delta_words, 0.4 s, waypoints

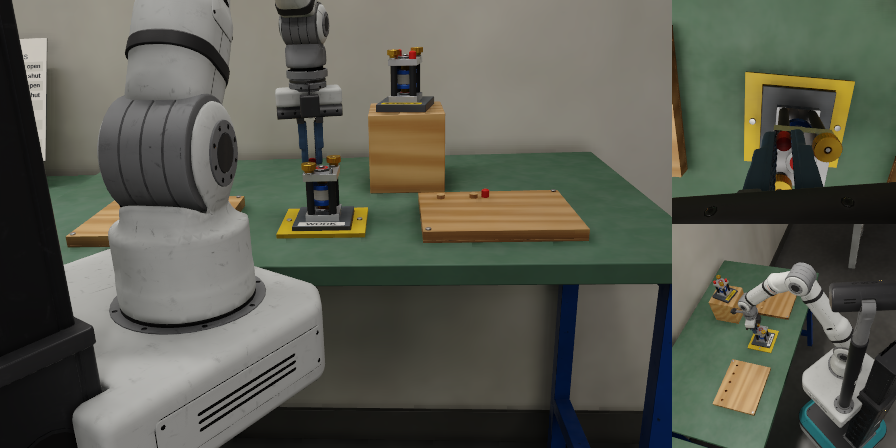R -54 265 1135, 0 100 0, 100 0 9, 13. Base. Camera 383, -1 33 95, 100 4 0

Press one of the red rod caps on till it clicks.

R right 0 tipaway 0 open 15 B500500500
